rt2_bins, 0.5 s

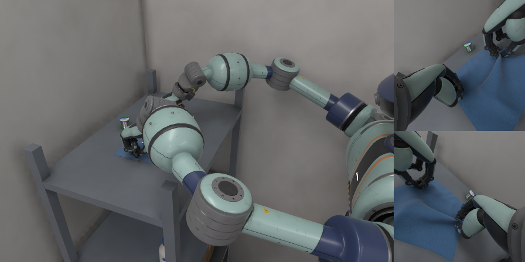R 705 -105 392, 0 2 -100, 98 22 0, 0, tips 17 46 118, 23 59 123, 5 58 121, -10 40 62. L 701 55 392, 0 -4 -100, -98 18 -1, 0, tips 17 -49 118, 23 -59 123, 6 -57 121, -10 -40 62. Camera 284 659 911, 31 -79 -52, -93 -37 0

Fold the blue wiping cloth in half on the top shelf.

0 128 129 131 129 127 128 255 128 126 130 128 126 129 128 126 130 128 129 125 128 128 131 127 127 128 176 127 139 132 129 119 130 128 123 130 128 128 130
